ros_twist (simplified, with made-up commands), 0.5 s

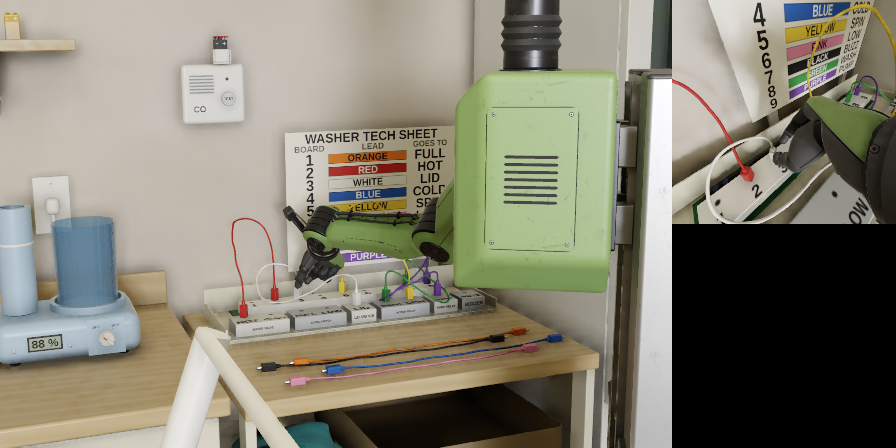R 513 -719 72, 56 -24 -79, -38 -93 1, 8, tips 16 30 124, 16 62 125, 7 44 63, -10 43 57. Base. Camera 30 1053 542, 22 -96 -19, -97 -23 -1

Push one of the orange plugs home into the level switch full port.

twist: {linear: {x: -0.083, y: 0.088, z: 0.127}, angular: {x: -0.12, y: 0.03, z: -0.33}}
gripper: {position: 0.011}
thumb: {thumb_x: 0.000, thumb_y: 0.000, thumb_z: 0.000}
index: {index_x: 0.000, index_y: -0.001, index_z: 0.002}
middle: {middle_x: -0.001, middle_y: 0.001, middle_z: 0.010}
ring: {ring_x: 0.000, ring_y: -0.002, ring_z: 0.011}
cmd_vel: {linear: {x: 0.000, y: 0.000}, angular: {z: 0.000}}
